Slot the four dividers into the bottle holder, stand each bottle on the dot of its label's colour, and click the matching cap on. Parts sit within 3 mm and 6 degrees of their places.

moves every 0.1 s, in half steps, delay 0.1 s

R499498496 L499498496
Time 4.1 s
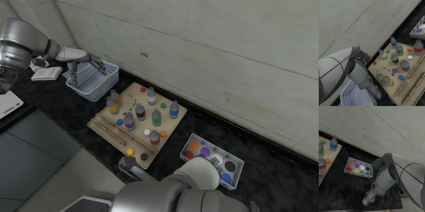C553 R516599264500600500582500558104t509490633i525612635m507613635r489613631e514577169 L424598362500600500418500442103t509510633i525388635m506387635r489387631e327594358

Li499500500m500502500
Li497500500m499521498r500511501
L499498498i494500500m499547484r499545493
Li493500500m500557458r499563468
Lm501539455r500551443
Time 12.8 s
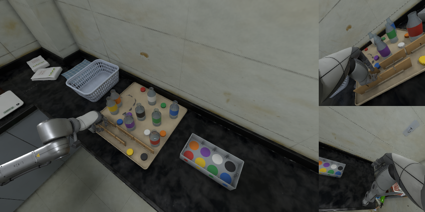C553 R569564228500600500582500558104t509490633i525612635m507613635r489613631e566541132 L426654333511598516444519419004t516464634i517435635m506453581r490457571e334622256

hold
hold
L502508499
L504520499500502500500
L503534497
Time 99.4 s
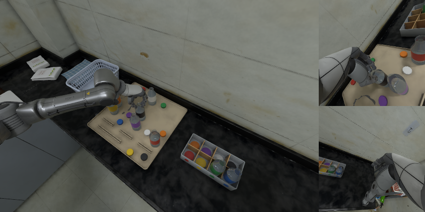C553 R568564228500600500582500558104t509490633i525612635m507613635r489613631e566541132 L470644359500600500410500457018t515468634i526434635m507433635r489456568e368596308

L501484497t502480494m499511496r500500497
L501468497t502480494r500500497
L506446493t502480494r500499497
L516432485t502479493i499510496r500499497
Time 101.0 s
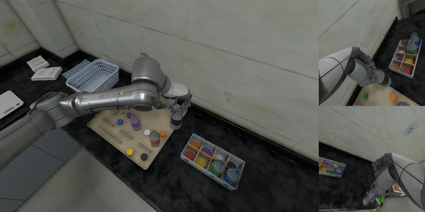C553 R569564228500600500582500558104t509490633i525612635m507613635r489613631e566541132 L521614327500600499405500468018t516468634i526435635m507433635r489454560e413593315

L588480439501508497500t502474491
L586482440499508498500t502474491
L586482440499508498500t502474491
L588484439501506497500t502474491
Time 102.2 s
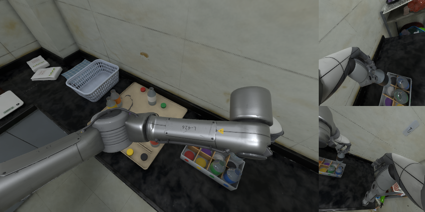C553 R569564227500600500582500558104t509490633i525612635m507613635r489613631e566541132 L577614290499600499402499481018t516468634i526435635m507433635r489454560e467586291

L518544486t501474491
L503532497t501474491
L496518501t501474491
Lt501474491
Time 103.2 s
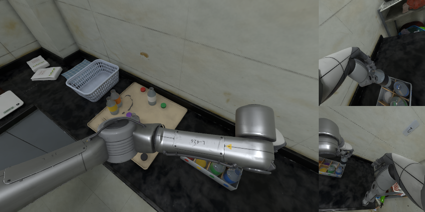C553 R569564227500600500582500558104t509490633i525612635m507613635r489613631e566541132 L580621288501600500402501481017t516468634i526435635m507433635r489454560e468590288

Lt501474491
Lt501475491
Lt501475491
Lt501475491
L497502499t501475491
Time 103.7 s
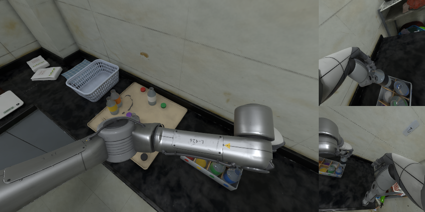C553 R569564227500600500582500558104t509490633i525612635m507613635r489613631e566541132 L580621289501600499402501481017t516468634i526435635m507433635r489454560e468590289

L499512498502502499500t501475491
L499524498504502499500t501475491
L498534501t501475491e500510494
L498540501t501475491e500512494
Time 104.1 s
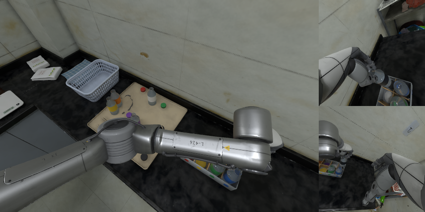C553 R569564227500600500582500558104t509490633i525612635m507613635r489613631e566541132 L580625289501600501402501482017t516468634i526435635m507433635r489454560e467592288

L496540501t501475491
L496540500t501475491
L495542498t500475491
L495544498t500475491
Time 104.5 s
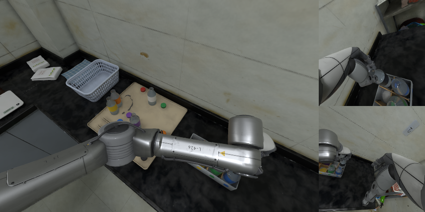C553 R569564227500600500582500558104t509490633i525612635m507613635r489613631e566541132 L580635289501600501402501482017t516468634i526435635m507433635r489454560e466596286

L496540500t500475491
L496534500t500475491
L496524500t500475491
L496514500t500475491
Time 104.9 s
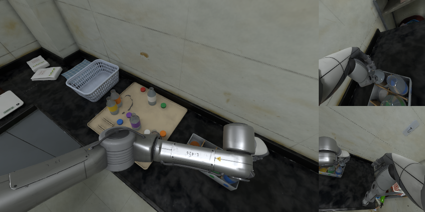C553 R569564227500600500582500558104t509490633i525612635m507613635r489613631e566541132 L580644289501600501402501482017t516468634i526435635m507433635r489454560e465599285

Lt500475491m499514493
L497500499t500475491
L497500499t500475491
Lt500475491
Lt500484496i499507498m500508497
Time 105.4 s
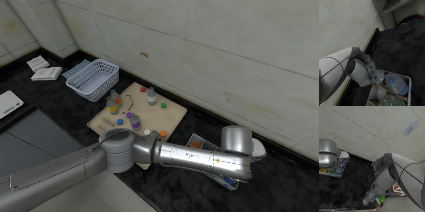C553 R569564227500600500582500558104t509490633i525612635m507613635r489613631e566541132 L580645289501600501402501482017t516468634i526435635m506433635r489454560e465599284

Lt500497500i500501500m500501500
Lt500501500i500499500m500499500
hold
Li500499500m500499500
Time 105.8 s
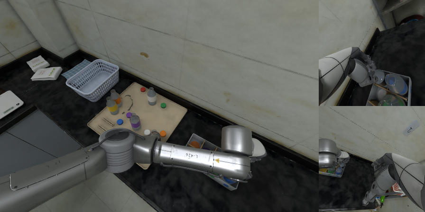C553 R569564227500600500582500558104t509490633i525612635m507613635r489613631e566541132 L580645289501600501402501482021t515470635i526434635m506432635r489454560e465599284

Lt500500499i500499500m500499500
Lt500503500i500496500m500496500
Lt499507500i500490500m500491500r500502504
Lt498509500i500488500m500489500r500501506
Lt498510500i500488500m500490500r500501507
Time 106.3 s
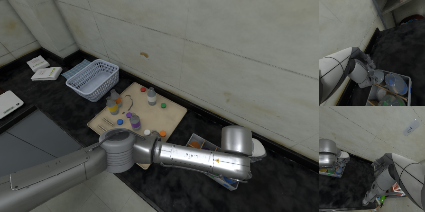C553 R569564227500600500582500558104t509490633i525612635m507613635r489613631e566541132 L580645289501600501402501482033t514475634i526426635m506425635r489455563e465600284

L497492499i500492500m500493500r500501506
L497478499r500501505
L491462506
L476450520500498500500
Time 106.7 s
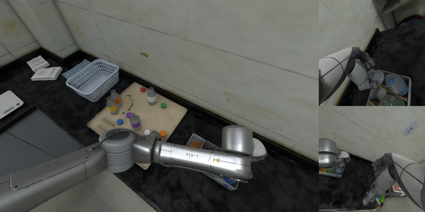C553 R569564227500600500582500558104t509490633i525612635m507613635r489613631e566541132 L580642289501600501402501482051t513483634i526416635m506416635r489456570e465598286

L458450540500496500500
L440460560500492500500
L427470576498490501500e443494553
L422478580498490501500e437494553
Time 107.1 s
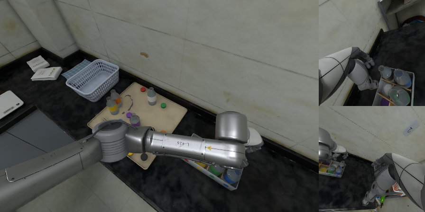C553 R569564227500600500582500558104t509490633i525612635m507613635r489613631e566541132 L570633298502600501402502478051t513483634i526416635m506416635r489456571e455598296

L420482581498490501500
L420488581499488503500
L420490581499488503500
L420492581499488503500
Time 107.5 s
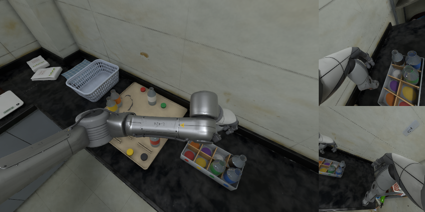C553 R569564228500600500582500558104t509490633i525612635m507613635r489613631e566541132 L551630318501600501405501469051t513483634i526416635m506416635r489456571e440598305

L422492580501490502500
L422494580500490500500
L421496578498490501500
L421496578499490503500
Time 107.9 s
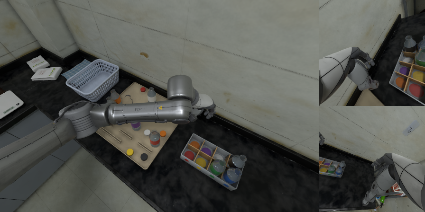C553 R569564228500600500582500558104t509490633i525612635m507613635r489613631e566541132 L537629333501600500407501463051t513483634i526416635m506416635r489456571e425597311

L421494578501492502500
L422494580500492500500e443480520
L423496578500492500500
L421496578500494500500
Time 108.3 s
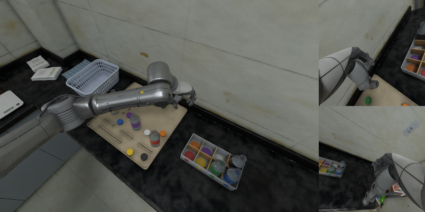C553 R569564228500600500582500558104t509490633i525612635m507613635r489613631e566541132 L520628351501600500410501457051t513483634i526416635m506416635r489456571e411593315

L421498578500496500500
L421498578500496500500
L423498578
L423500578501498502500
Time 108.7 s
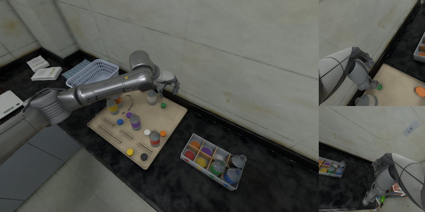C553 R569564228500600500582500558104t509490633i525612635m507613635r489613631e566541132 L503628368501600500411500454051t513483634i526416635m506416635r489456571e401589318

L427502572501498502500
L436504562500498500500
L449506550
L466508533
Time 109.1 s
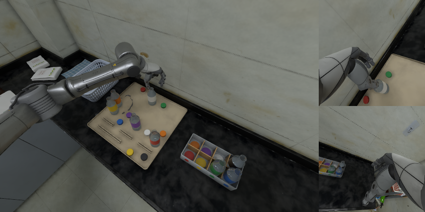C553 R568564228500600500582500558104t509490633i525612635m507613635r489613631e566541132 L489630383501600499412500453051t513483634i526416635m506416635r489456571e396586319

L481508516
L491504506
L497498499
hold
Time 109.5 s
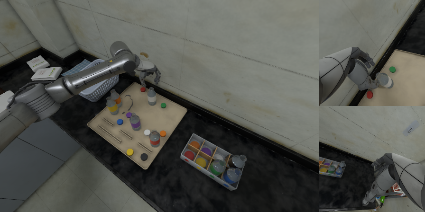C553 R569564228500600500582500558104t509490633i525612635m507613635r489613631e566541132 L485631387500600499412500453051t513483634i526416635m506416635r489456571e396586319

hold
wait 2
L502496495
L503496492
hold
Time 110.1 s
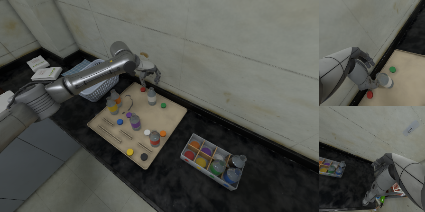C553 R569564228500600500582500558104t509490633i525612635m507613635r489613631e566541132 L485631387500600500412500453051t513483634i526416635m506416635r489456571e396586319

hold
hold
L499510498t501495500i500504500m500504500
L499524498t501494500i500505500m500505500
L499540498t501494500i500505500m500505500
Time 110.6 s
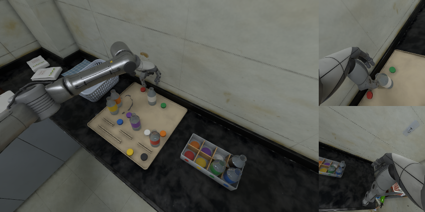C553 R568564228500600500582500558104t509490633i525612635m507613635r489613631e566541132 L485633387500600500412500453046t513481634i526418636m506418635r489456571e396587318

L497548499t501495500i500505500m500505500
L497542499t501496500i500505500m500505500
L499528496t501496500i500505500m500505500
L499512496t501496500i500505500m500505500
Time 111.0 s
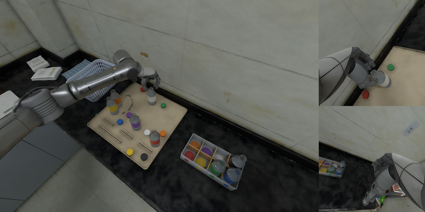C553 R569564228500600500582500558104t509490633i525612635m507613635r489613631e566541132 L485643387500600499412500453033t514475634i526425635m506425635r489456571e397591317

Lt501496500i500505500m500505500
Lt501496500i500505500m500505500
Lt501496500i500506500m500505500
Lt501496500i500506500m500505500
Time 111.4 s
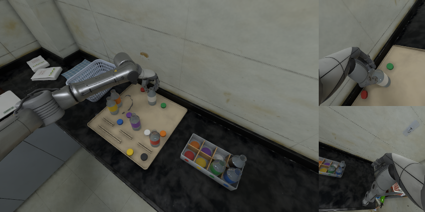C553 R568564228500600500582500558104t509490633i525612635m507613635r489613631e566541132 L485644387500600500412500453023t515470634i526431636m506430636r489456571e397591317

Lt500501500i500506500m500500499
Lt501494498i499503499m500503498
Lt502483495i498505497m500507497r500500498
Lt502479494i498507497m500509497r500500497
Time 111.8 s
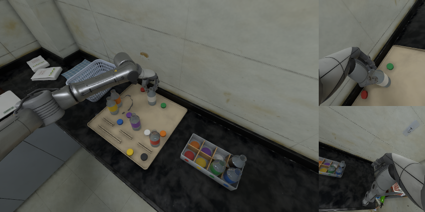C553 R569564228500600500582500558104t509490633i525612635m507613635r489613631e566541132 L485644387500600500412500453020t515470634i526435636m506432635r489456571e397591317

Lt502481495r500500497
Lt501482495i499509497r500500497
Lt501482495m500510496r500500497
L500494496t501481494i498510497r500500497
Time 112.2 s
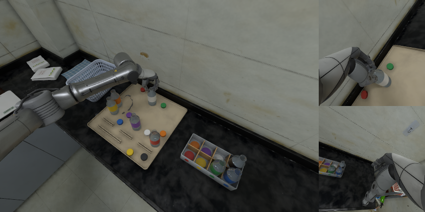C553 R568564228500600500582500558104t509490633i525612635m507613635r489613631e566541132 L485644387500600500412500453018t516468634i526434635m507432635r489456566e397591317

L500482496t501481494m499511496r500499497
L503468492t502480494r500499497
L517454478t502480494r500499497
L534448461500502500500t502479493i498510496r500499497
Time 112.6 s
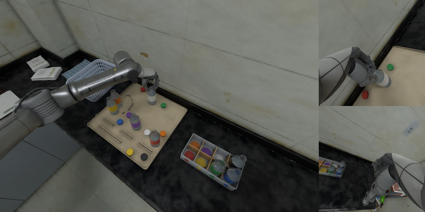C553 R569564228500600500582500558104t509490633i525612635m507613635r489613631e566541132 L486640386500600500412500453018t516468634i526434635m506432635r489455563e397590317

L550452442500504500500t502478493i498511496m500511495e517488506
L562458428500506500500t502475491i498512495m500513494r500499499
L569464419500506500500t502475492i498512496
L571470418500508500500t502475491m500512495
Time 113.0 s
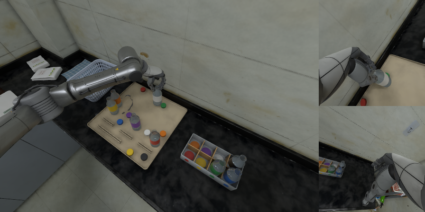C553 R569564228500600500582500558104t509490633i525612635m507613635r489613631e566541132 L500629371500600500410500456018t516468634i525435635m506433635r489454560e400588318

L571474418500508500500t502475491
L571476418498508501500t502475491
L572480416498510501500t501476492
L573480417499510498500t501476492
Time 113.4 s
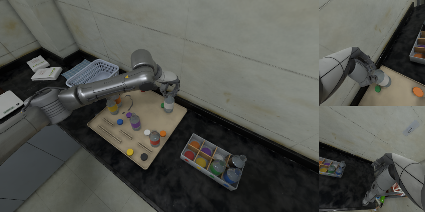C553 R569564228500600500582500558104t509490633i525612635m507613635r489613631e566541132 L515625354500600500407500462018t516467634i525434635m506433635r489454560e409590317

L573482417499510498500t501476492
L572482416500510500500t501476492
L570484416500510500500t501476492
L571486418499510498500t501476492
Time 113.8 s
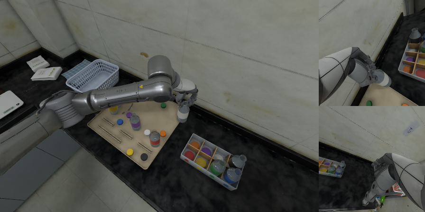C553 R569564228500600500582500558104t509490633i525612635m507613635r489613631e566541132 L529622339500600500405500468018t516468634i525434635m506433635r489454560e422592314

L571486418499510498500t501476492
L573486417500510500500t501476492
L572488416500510500500t501476492
L570488416499508498500t501476492
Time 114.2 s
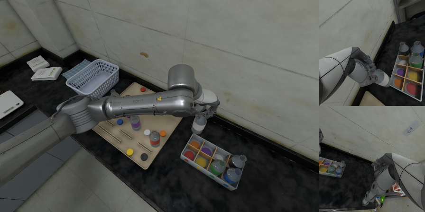C553 R569564228500600500582500558104t509490633i525612635m507613635r489613631e566541132 L546619321500600500403500475018t516468634i525434635m506433635r489454560e437592309

L571492418499508498500t501476492
L568494422502506499500t501476492e571490463
L560498429502506499500t501476492e563490464
L549504440t500476492e553496466
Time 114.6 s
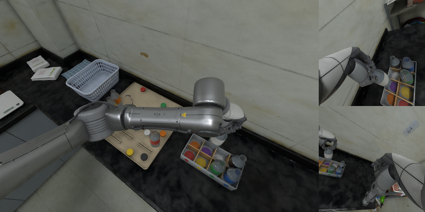C553 R569564228500600500582500558104t509490633i525612635m507613635r489613631e566541132 L561618304500600500402500480018t516468634i525434635m506433635r489454560e452590302

L530512462499502498500t500476492
L514516481t500476491
L502512493t500476491
Lt500476491
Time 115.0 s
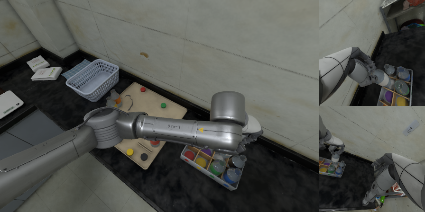C553 R569564227500600500582500558104t509490633i525612635m507613635r489613631e566541132 L568621297500600500402500482018t516467634i525434635m506433635r489454560e456592298

Lt500476492
Lt500476492m500513494
Lt500476492
Lt500476492
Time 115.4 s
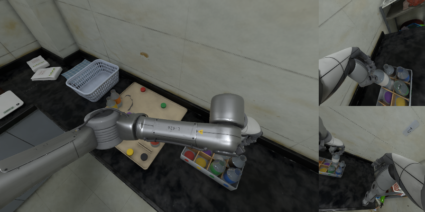C553 R569564227500600500582500558104t509490633i525612635m507613635r489613631e566541132 L567621297501600499402501482018t516468634i525434635m507433635r489454560e456592298

L496498501t500476492
Lt500476491
L496498501t500475491
Lt500476491
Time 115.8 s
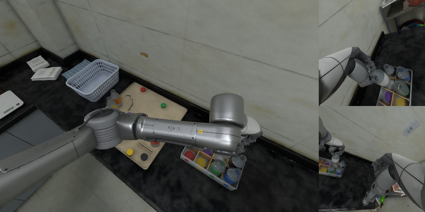C553 R569564227500600500582500558104t509490633i525612635m507613635r489613631e566541132 L567622297501600499402501482018t516468634i525435635m507433635r489454560e455592298

Lt500476491
Lt500476492
L497502499502500499500t500476492
L496512500505500496500t500476492i499511496
L496526500t500476491
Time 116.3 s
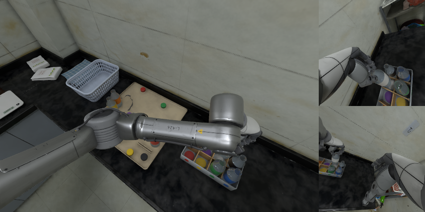C553 R569564227500600500582500558104t509490633i525612635m507613635r489613631e566541132 L567622298501600500402501482018t516468634i526435635m507433635r489454560e455593298

L497538499t500476491
L497542499t500476492
L497540499t500476492
L496542500t500476492
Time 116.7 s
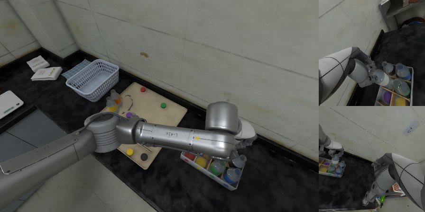C553 R569564228500600500582500558104t509490633i525612635m507613635r489613631e566541132 L567630298502600501402503482017t516468634i527435635m507433635r489454560e453597297

L496544500501500497500t500476492
L497542499t500476492
L497540497t500476492
L497532497t500476492
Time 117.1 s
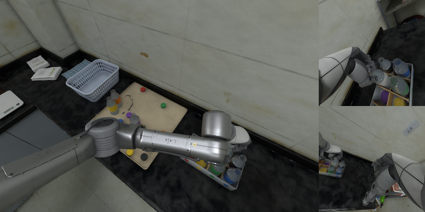C553 R569564228500600500582500558104t509490633i525612635m507613635r489613631e566541132 L567640298503600502402503482017t516468634i527435635m507433635r489454560e452602294

L497522499500500500500t500476492
L496512501t500475492
L497504499t500475492
Lt500476492
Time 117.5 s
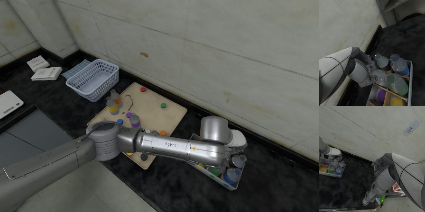C553 R569564227500600500582500558104t509490633i525612635m507613635r489613631e566541132 L567645298503600502402503482017t516468634i527435635m507433635r489454560e452603294

Lt500476491
Lt500476491
L498500501t500487497i499505499m499507498
Lt500500501i500501500m500501500
Lt500501500i500499500m500499500
hold
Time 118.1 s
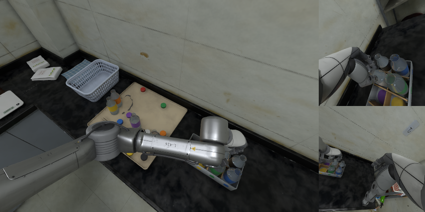C553 R569564227500600500582500558104t509490633i525612635m507613635r489613631e566541132 L567645298503600502402503482020t515470635i527435635m507432636r489454560e452603294

L497498499t500500499i500499499m500499499
Li500499500m500499500
Lt499504500i500494500m500495500
Lt499508500i499490500m500491500r500502505
Lt498510500i499488500m500489500r500501506
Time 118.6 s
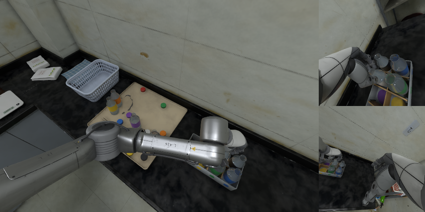C553 R569564228500600500582500558104t509490633i525612635m507613635r489613631e566541132 L567645297503600502402503482027t515472634i527430635m507428635r489454561e452604294

Lt498510500i499488500m500490500r500501506
L497490499t499506500r500501506
L497478499m500497500
L490462502r500501503
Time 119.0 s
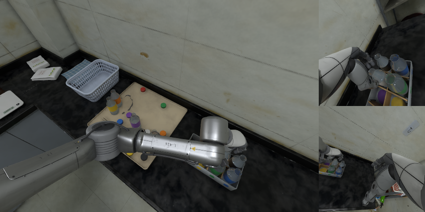C553 R569564228500600500582500558104t509490633i525612635m507613635r489613631e566541132 L567643297503600502402503482051t513483634i526416635m507416635r489456569e452603294

L477450507
L453448512
L426456520
L407468526499502503500e426494546
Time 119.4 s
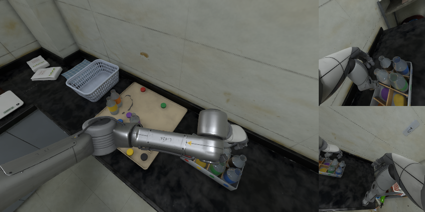C553 R569564227500600500582500558104t509490633i525612635m507613635r489613631e566541132 L560634299503600502402504482052t513484634i526416635m507416635r489457571e444601300

L400478529e417494546
L398486530
L398492530497502503500
L400494529
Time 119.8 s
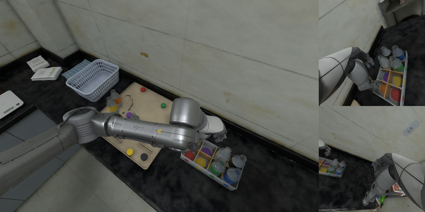C553 R569564228500600500582500558104t509490633i525612635m507613635r489613631e566541132 L539630305503600502402503483052t513484634i526416635m507416635r489457571e424601309

L398496530
L398498530498502505500
L398498530
L400500529
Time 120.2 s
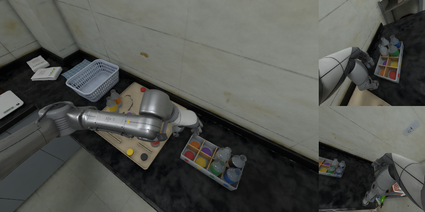C553 R569564228500600500582500558104t509490633i525612635m507613635r489613631e566541132 L518629312501600501401501484052t513484634i526416635m507416635r489457571e403599313

L400502529
L407504526
L420506521499502503500
L441506515
